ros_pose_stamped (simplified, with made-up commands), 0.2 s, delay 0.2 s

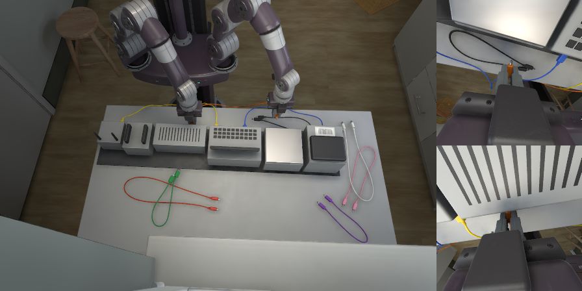R 319 70 45, 0 1 -100, -2 -100 -1, 10. L 299 416 88, 0 -1 -100, 6 -100 1, 10. Base. Camera 918 227 1139, -41 -4 -91, -4 100 -2
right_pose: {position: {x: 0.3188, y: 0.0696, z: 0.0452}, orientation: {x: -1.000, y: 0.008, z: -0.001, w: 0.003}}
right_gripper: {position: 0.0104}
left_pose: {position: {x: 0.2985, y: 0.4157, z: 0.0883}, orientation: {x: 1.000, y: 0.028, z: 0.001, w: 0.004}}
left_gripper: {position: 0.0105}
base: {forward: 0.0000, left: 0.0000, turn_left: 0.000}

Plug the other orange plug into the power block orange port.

right_pose: {position: {x: 0.3189, y: 0.0698, z: 0.0452}, orientation: {x: -1.000, y: 0.008, z: -0.001, w: 0.003}}
right_gripper: {position: 0.0056}
left_pose: {position: {x: 0.2984, y: 0.4216, z: 0.0872}, orientation: {x: 1.000, y: -0.005, z: 0.000, w: 0.001}}
left_gripper: {position: 0.0052}
base: {forward: 0.0001, left: 0.0000, turn_left: 0.000}
